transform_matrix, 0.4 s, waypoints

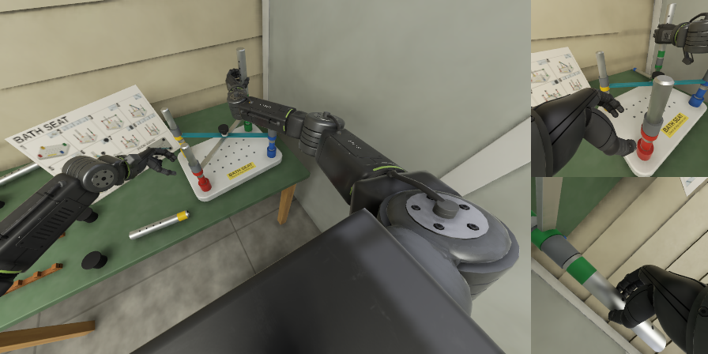R 791 -312 287, 55 -84 1, 84 54 -6, 25, tips 9 20 104, 18 58 105, 3 57 105, -10 57 102, -24 54 91. L 571 51 204, -12 -59 -79, -98 20 0, 48, tips 12 -9 104, 20 -69 105, 5 -69 105, -8 -34 56, -18 -33 49. Base. Camera 118 -36 652, 49 -28 -83, -49 -87 0
right matrix: -0.047 0.837 0.546 0.791 -0.042 0.544 -0.838 -0.312 -0.998 -0.062 0.009 0.287; gripper: 0.025; thumb: 0.009 0.020 0.104; index: 0.018 0.058 0.105; middle: 0.003 0.057 0.105; ring: -0.010 0.057 0.102; little: -0.024 0.054 0.091
left matrix: -0.160 -0.980 -0.120 0.571 -0.779 0.200 -0.595 0.051 0.607 -0.001 -0.795 0.204; gripper: 0.048; thumb: 0.012 -0.009 0.104; index: 0.020 -0.069 0.105; middle: 0.005 -0.069 0.105; ring: -0.008 -0.034 0.056; little: -0.018 -0.033 0.049
base: 0.000 0.000 0.000

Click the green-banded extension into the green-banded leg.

right matrix: -0.036 0.836 0.547 0.791 -0.046 0.545 -0.837 -0.311 -0.998 -0.055 0.018 0.289; gripper: 0.030; thumb: 0.008 0.017 0.105; index: 0.018 0.060 0.105; middle: 0.003 0.060 0.105; ring: -0.010 0.061 0.103; little: -0.023 0.058 0.091
left matrix: -0.160 -0.980 -0.120 0.570 -0.778 0.200 -0.595 0.052 0.607 -0.002 -0.795 0.204; thumb: 0.013 -0.009 0.104; ring: -0.008 -0.034 0.055
base: 0.000 -0.001 0.000
